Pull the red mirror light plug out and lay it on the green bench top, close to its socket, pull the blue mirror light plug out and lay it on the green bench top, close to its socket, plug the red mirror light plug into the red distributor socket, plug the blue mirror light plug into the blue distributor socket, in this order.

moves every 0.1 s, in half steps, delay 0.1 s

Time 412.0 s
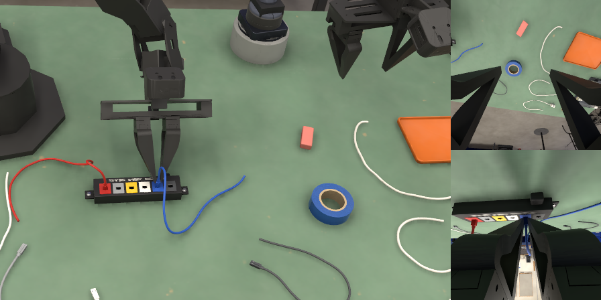C547 R504676393513568428598502519005 L570636416501600501593499536066

R493512505
R493514505
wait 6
R496506502501500503500
R497500501499500502510
R498498499499500502508
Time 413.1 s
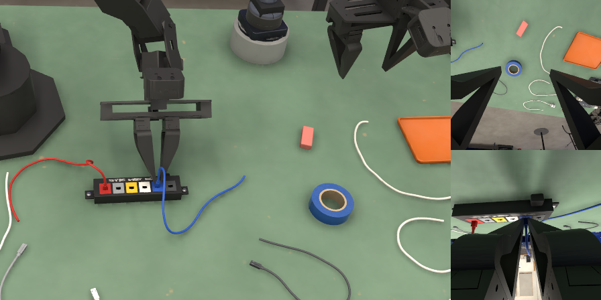C547 R504676393513568428598502519005 L570636416501600501593499536066

hold
hold
R504498500501498498500
R510490499506498497500
R517480498512500495500
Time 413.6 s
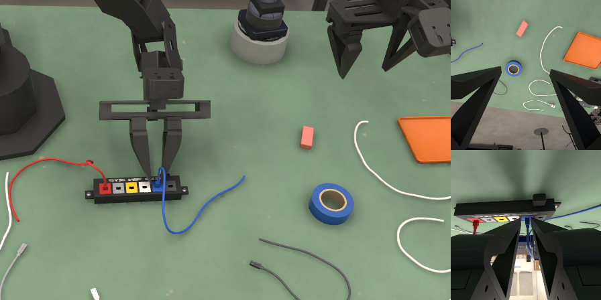C547 R504676393512567427598503519013 L570636416501600501593499536066

R518476496517500494500
R519470495520502493500
R516472495519502495500
R515472494519504495500
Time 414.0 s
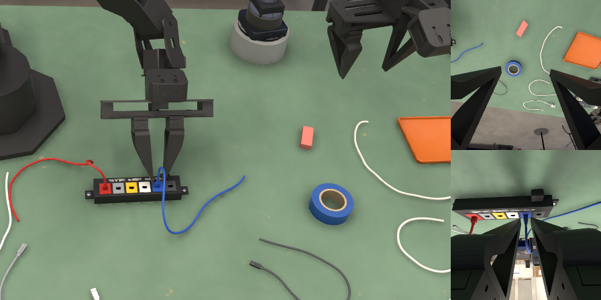C547 R504674393512573433598503520013 L570636416501600501593499536066

hold
hold
hold
hold
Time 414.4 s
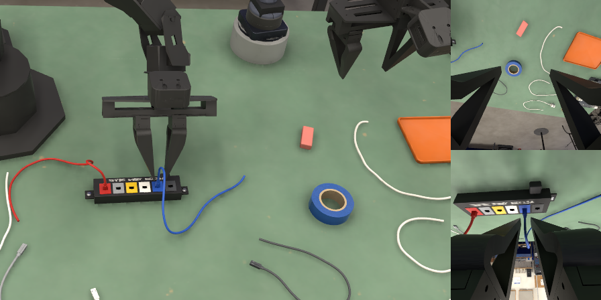C547 R504673392510578438598502519013 L570636416501600501593499536066

hold
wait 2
R508488498500500496493
R503492499
R501492498
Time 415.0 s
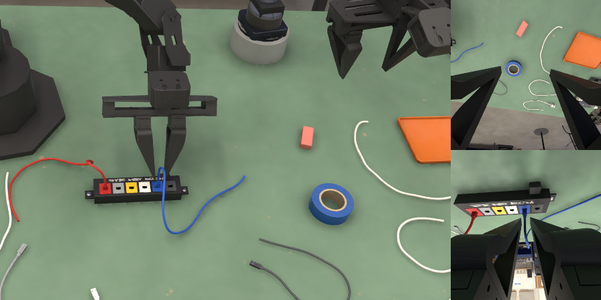C547 R504673392510578439598502519003 L570636416501600501593499536066

R501494498500500496500
R501496498
R502500497498498499500
R499504497500500500500
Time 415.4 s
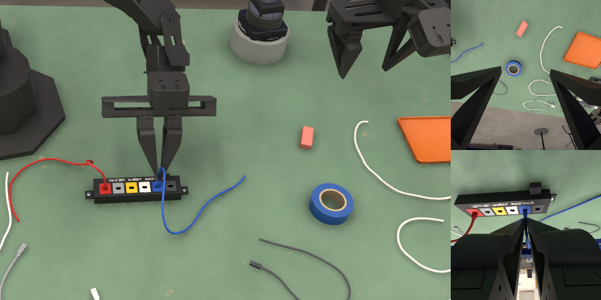C547 R504673392511578439598501519003 L570636416501600501593499536066

R498506499
R496510500502500501500
R493510501
R490512501502500504500
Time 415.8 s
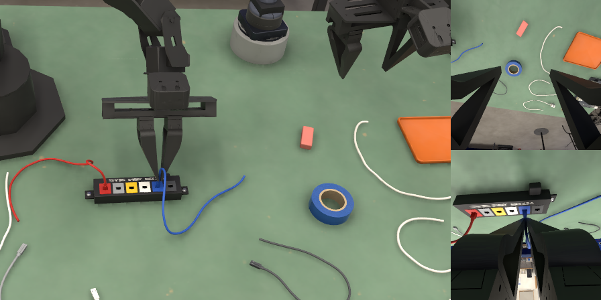C547 R504673392511578439598501519003 L570636416501600501593499536066

R487514502
R485518503504502505500
R484520505
hold
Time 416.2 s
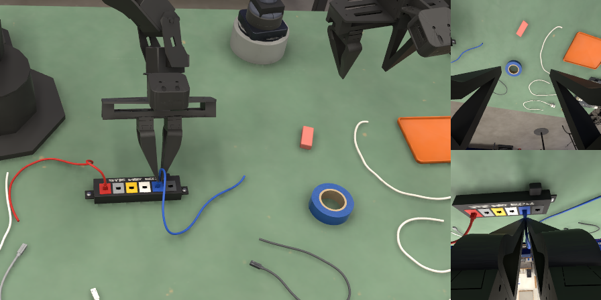C547 R504673392511578439598501519003 L570636416501600501593499536066

hold
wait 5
R492510502502500501500
R498500499500500500513
R499498497
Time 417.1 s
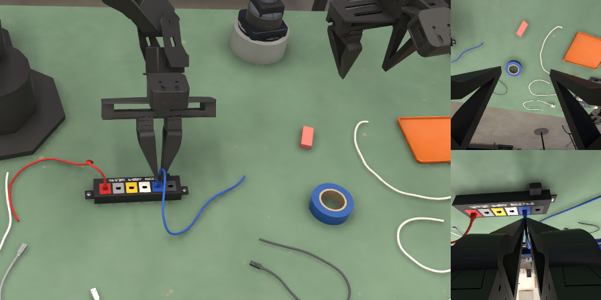C547 R504673392511578438598501520003 L570636416501600501593499536066

R499498497500500500500
hold
R502496501499500497500
R503484511
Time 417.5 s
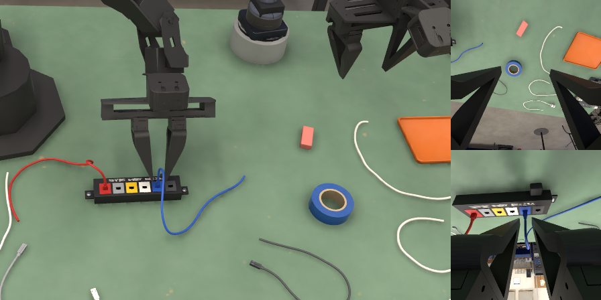C547 R504673392511578439598501520016 L570636416501600501593499536066

R507472525498500495500
R507462532500500496500
R508454534506500494529
R507446532514502496500
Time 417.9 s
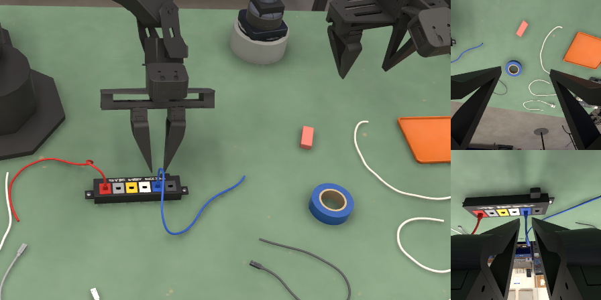C547 R504670396511579439598502520020 L570636416501600501593499536066

R505436532523502497500
R504424534531502499500
R502416533535502499500
R505432524529504498500
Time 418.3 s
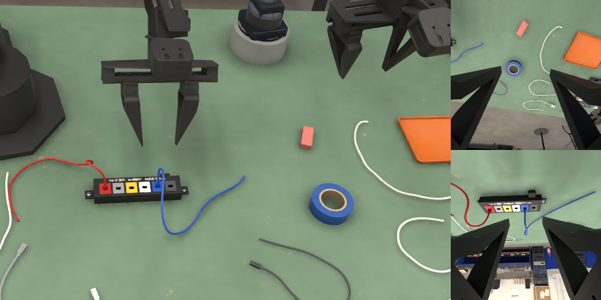C547 R503663401509585449598502521045 L570636416501600501593499536066

R506454515
hold
hold
hold
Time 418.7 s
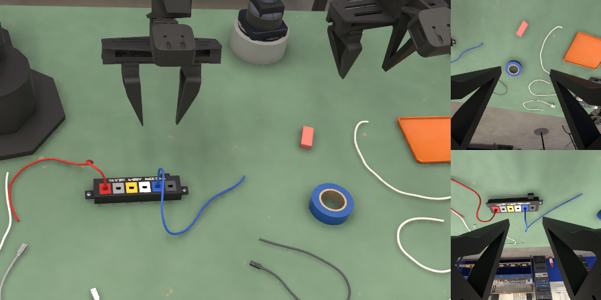C547 R503657404507590457598501520045 L570636416501600501593499536066

hold
hold
hold
hold
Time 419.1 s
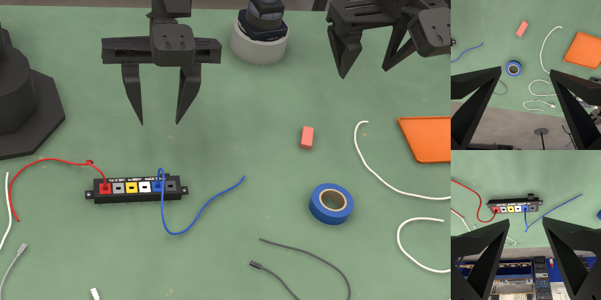C547 R503657404507590458598501520045 L570636416501600501593499536066

hold
hold
hold
hold
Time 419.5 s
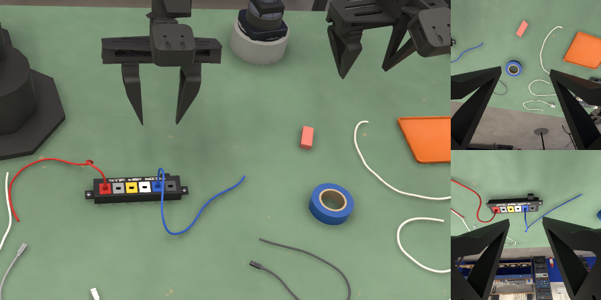C547 R503657404507590458598501520045 L570636416501600501593499536066

done
